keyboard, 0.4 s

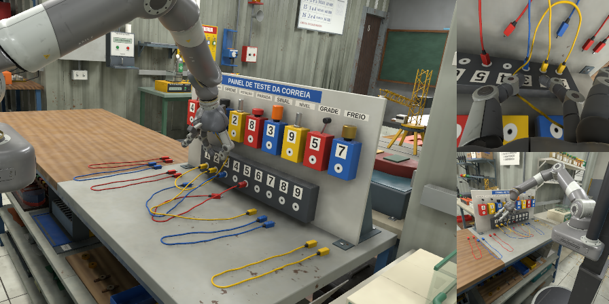R -11 334 1184, 18 93 31, -76 -7 65, 26, tips 0 -27 177, 30 122 159, 0 22 178, -30 126 155. Base. Camera 467, 2 27 96, 100 -9 0

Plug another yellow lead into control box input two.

> d35 r39 s67 k5 j1 x2 thumb 0 4 0 ring 0 -1 1
